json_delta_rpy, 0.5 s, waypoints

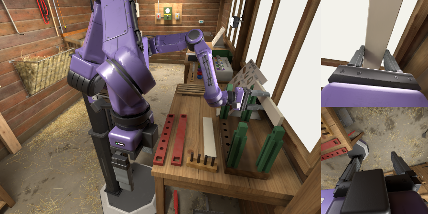R 367 -459 328, 0 0 -100, 0 -100 0, 94. L 707 67 266, 99 14 1, 1 0 -100, 55. Base. Camera 505 -679 638, -30 80 -53, 94 34 -2

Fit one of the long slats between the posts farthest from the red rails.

{"right": {"position": {"x": -0.3, "y": 0.1, "z": 0.0}}, "left": {"position": {"x": -0.3, "y": -0.3, "z": -124.3}, "rotation": {"roll": 0.1, "pitch": 0.0, "yaw": -0.1}, "grip": 0.48}}
